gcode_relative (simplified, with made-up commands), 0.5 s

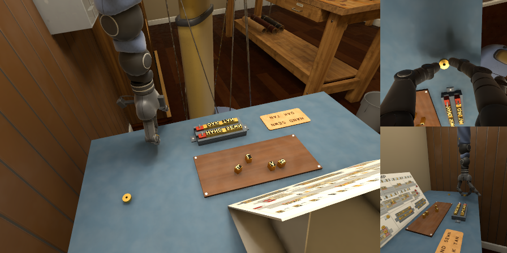R 27 -798 59, 0 0 -100, -34 94 0, 70, tips 0 -20 175, 15 20 178, -15 125 156. Base. Camera 353 -1179 528, -34 65 -68, 92 38 -10

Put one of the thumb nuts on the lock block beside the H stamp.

G91 G1 X77.7 Y43.3 Z27.5 A0.0 B0.0 C0.0 S54.6
